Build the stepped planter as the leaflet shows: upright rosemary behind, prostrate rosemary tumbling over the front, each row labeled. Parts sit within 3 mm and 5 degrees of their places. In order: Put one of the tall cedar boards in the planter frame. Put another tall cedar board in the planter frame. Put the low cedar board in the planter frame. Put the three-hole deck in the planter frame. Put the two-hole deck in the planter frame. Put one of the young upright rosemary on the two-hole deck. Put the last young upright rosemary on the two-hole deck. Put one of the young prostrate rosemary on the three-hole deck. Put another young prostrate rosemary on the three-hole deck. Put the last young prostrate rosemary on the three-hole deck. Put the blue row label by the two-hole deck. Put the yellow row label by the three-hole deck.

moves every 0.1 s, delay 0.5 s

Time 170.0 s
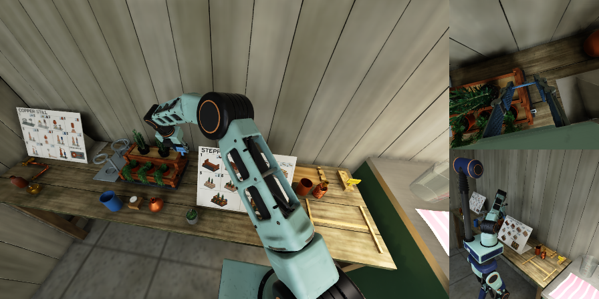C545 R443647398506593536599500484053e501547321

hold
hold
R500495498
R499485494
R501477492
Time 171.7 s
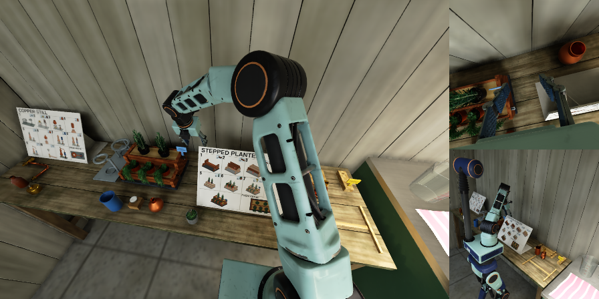C545 R467632393505593536599500484078e519527312

R553495501499500499500e527493490
R552496501
R552496501
R551496500
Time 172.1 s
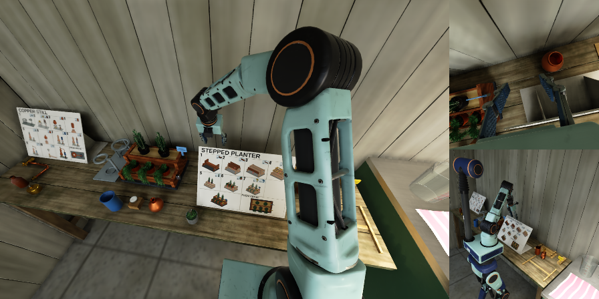C545 R490629394505593536599501484078e532520307

R551496498
R553498497499500500500
R553499496
R552500494e524499489
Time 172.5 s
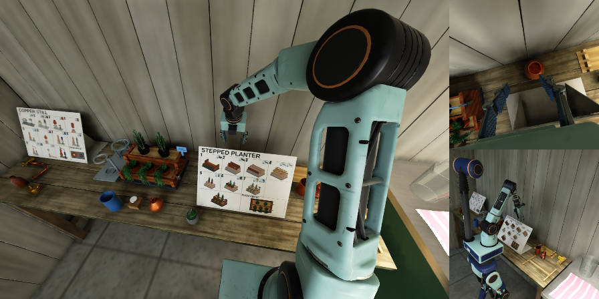C545 R514627395505593535599500484078e543517302

R551500492
R553502490
R551503489
R551504488
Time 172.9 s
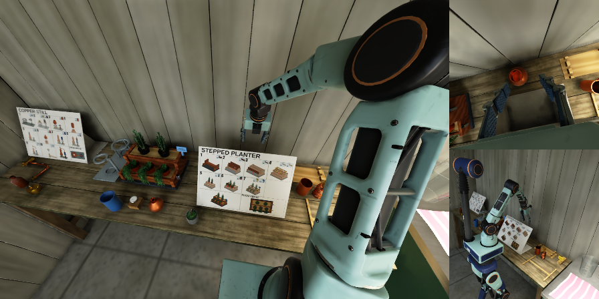C545 R540625394505594535599500485078e555515296

R550505486
R549507484
R548508483e525505488
R548508482499500500500
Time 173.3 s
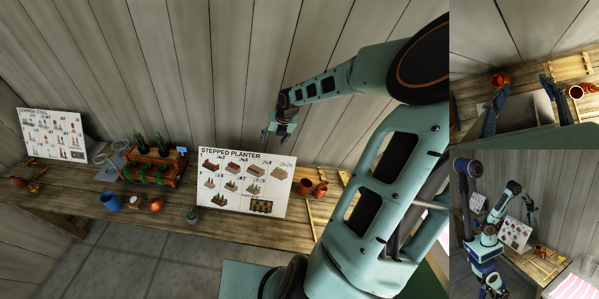C545 R562626390505594535599500485078e565515290

R550509481
R547509481
R547508482
R548508481
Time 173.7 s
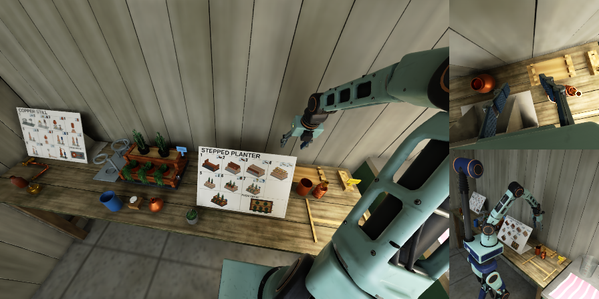C545 R582628385505594535599500485078e572515286

R549509481
R548509481
R547509481
R549510481e525519486
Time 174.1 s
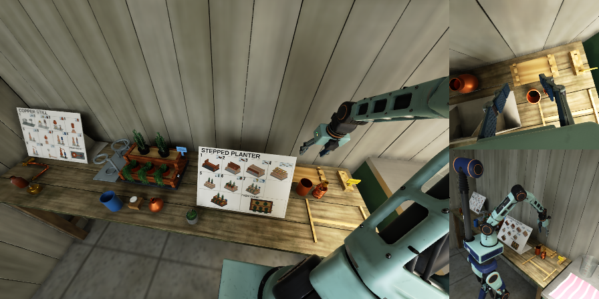C545 R603632377505594534599500485078e583519281

R548512483e526521487
R548515484
R546519487
R543525489
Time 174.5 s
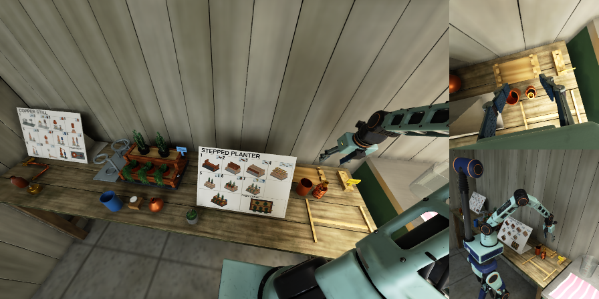C545 R624636369505594534599500485078e593524275

R536531495
R526532500
R514527504
R505518505500500499500
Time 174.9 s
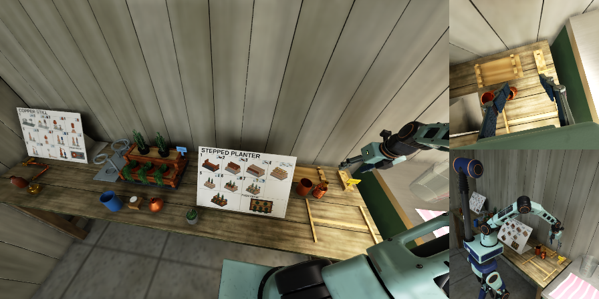C545 R645641361505594534599500485078e604533270

R501511504
R500506503
hold
hold
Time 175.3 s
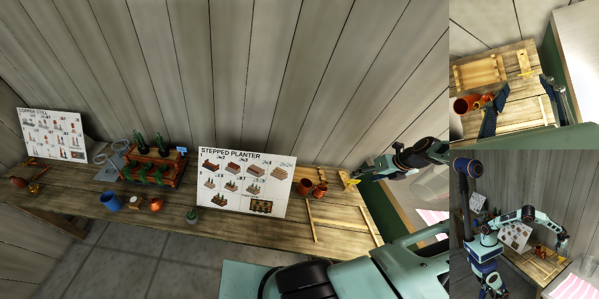C545 R661654358504594534599501485078e613546271

hold
R501506504500499500500
R501513508500498500500
R501518510
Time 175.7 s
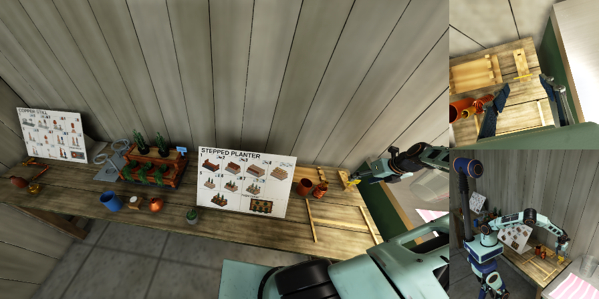C545 R662659360505594533599500485078e615550273

R501517508
R501514505
R500512504
R500508504501500500500
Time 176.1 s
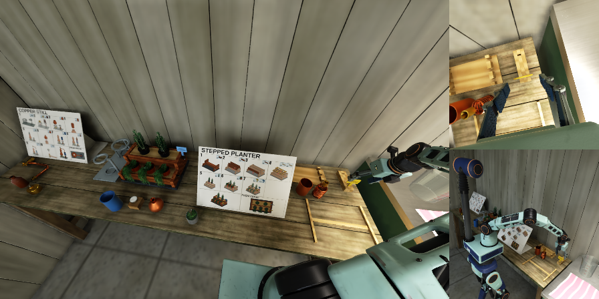C545 R663660361505594534599500485078e616551274

R501505502
R501502501
hold
hold
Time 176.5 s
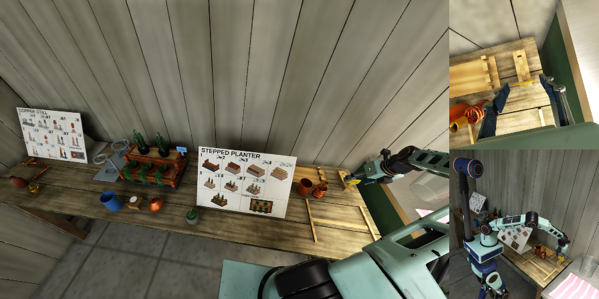C545 R663668364505594533599500487078e617557277

R500500500500500500460
R500500500500500500460
R500500500500500500460
R500500500500500500460
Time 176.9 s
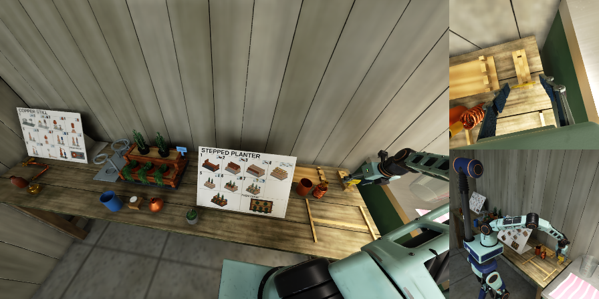C545 R663670365504594534599500487078e618559278

R500500500500500500460
R500500500500500500490
R500500500500500500490
R500500500500500500490
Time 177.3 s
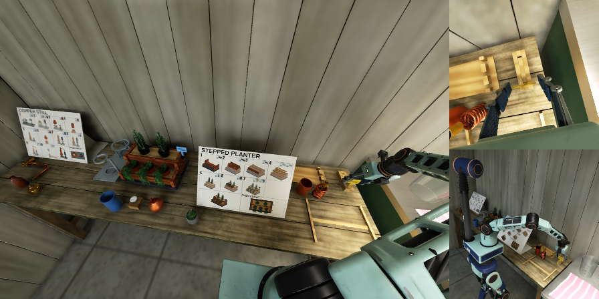C545 R663670365504594534599500487064e618559278

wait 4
R500487500
R500473500
R499458499
R498450499e490475491
R495447500e488474491
